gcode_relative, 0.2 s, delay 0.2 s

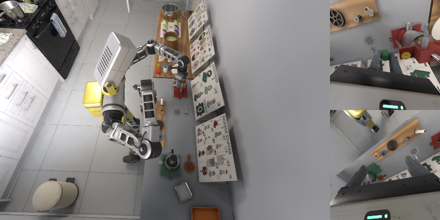R 260 -120 381, 0 1 -100, 50 87 1, 110. L 501 143 265, 0 -1 -100, 55 83 -1, 25. Base. Camera 278 -566 1161, 8 47 -88, 99 -11 3

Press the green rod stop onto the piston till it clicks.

T2 G91 G1 X15.1 Y38.1 Z27.1 A-0.2 B0.1 C7.8 S0.3
